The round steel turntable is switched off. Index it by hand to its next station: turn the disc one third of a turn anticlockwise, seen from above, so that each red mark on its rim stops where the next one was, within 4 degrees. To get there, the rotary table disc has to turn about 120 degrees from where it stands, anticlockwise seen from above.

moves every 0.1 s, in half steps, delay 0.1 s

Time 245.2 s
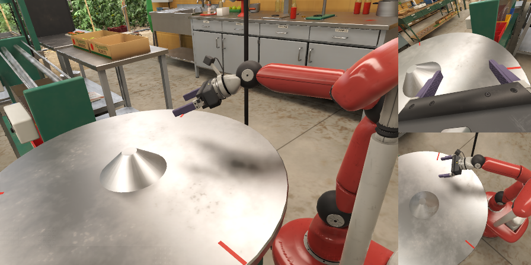C529 R480584445411540519521500598109e613578406

hold
hold
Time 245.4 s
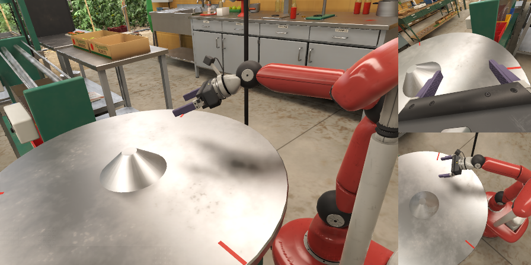C529 R480584445411541519521500598109e613578406

hold
hold
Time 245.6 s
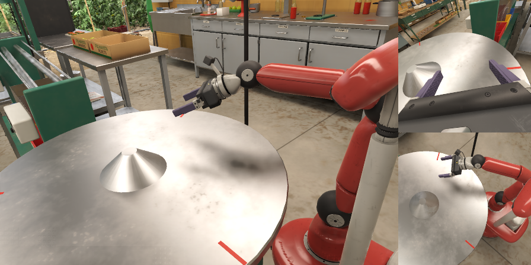C529 R480584445411541519521500598109e613578406

done
